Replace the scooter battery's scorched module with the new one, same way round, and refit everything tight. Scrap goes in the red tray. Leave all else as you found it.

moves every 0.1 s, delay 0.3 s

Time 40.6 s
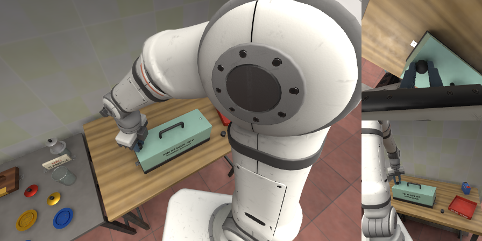C552 R457636321500600499523501597022e513518278 E508553

R499500500501445500500
R500500500501444500500
R500500500501444500500
R500500500501444500500
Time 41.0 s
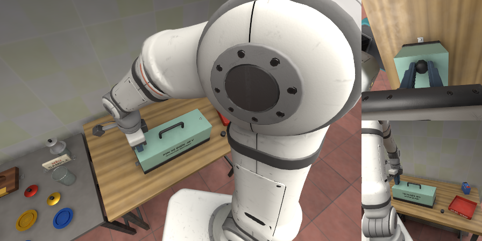C552 R457636321500600499436501577022e512518278 E508553

R500500500501444500500
R500500500501445500500
R500500500500445500500
R500500500500448500500
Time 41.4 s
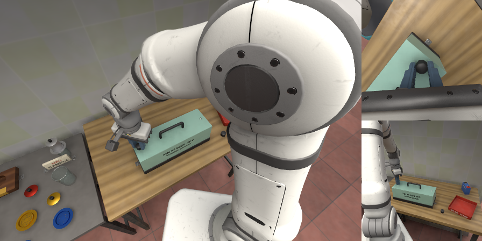C552 R457636321500600500401500515022e512518278 E508553

R500500500500467500500
R500500500500488500500
hold
hold
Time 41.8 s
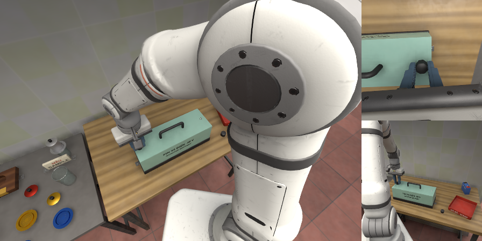C552 R457636321500600500418500442022e512518278 E508553

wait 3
R500501500
hold
hold
R500501500500500500510
R500501500500504500509
R500501500500524500500
R500500500500544500500
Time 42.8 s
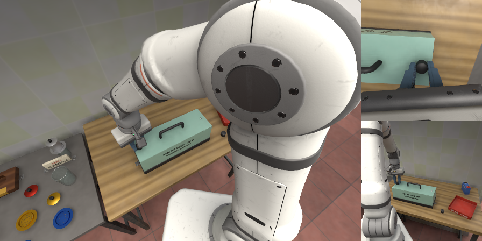C552 R457636321500600500421500439023e512518278 E508553

R500499500500553500500
R500499500500555500500
R500500500500556500500
R500500500500556500500
